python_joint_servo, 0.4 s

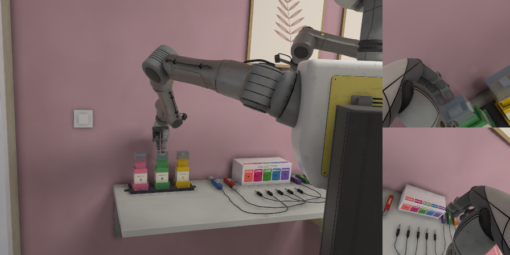R joints 100 29 -63 86 -114 94 -105, 611 92 455, 0 0 -100, 100 0 0, 104, tips 9 -10 133, 25 112 135, 7 113 135, -11 113 131. L joints 83 75 -121 77 67 -24 73, 723 621 198, 0 0 -100, -89 -45 0, 35, tips 14 -24 134, 26 -76 136, 7 -76 135, -11 -45 65. Torso joints 900. Camera -765 304 563, 98 12 -17, 13 -99 5
right.servo_j([1.751, 0.505, -1.107, 1.508, -1.989, 1.639, -1.825])
right.gripper.move(0.104)
right.move_thumb(0.009, -0.010, 0.133)
right.move_index(0.025, 0.112, 0.135)
right.move_middle(0.007, 0.113, 0.135)
right.move_ring(-0.011, 0.113, 0.131)
left.servo_j([1.447, 1.304, -2.119, 1.344, 1.170, -0.423, 1.281])
left.gripper.move(0.035)
left.move_thumb(0.014, -0.024, 0.134)
left.move_index(0.026, -0.076, 0.136)
left.move_middle(0.007, -0.076, 0.135)
left.move_ring(-0.011, -0.045, 0.065)
torso.move(0.900)

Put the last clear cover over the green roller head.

right.servo_j([1.750, 0.504, -1.108, 1.505, -1.990, 1.637, -1.827])
left.servo_j([1.531, 1.509, -2.127, 1.681, 0.924, -0.550, 1.471])
left.gripper.move(0.062)
left.move_thumb(0.012, -0.011, 0.134)
left.move_index(0.026, -0.090, 0.136)
left.move_middle(0.007, -0.093, 0.135)
left.move_ring(-0.011, -0.044, 0.070)
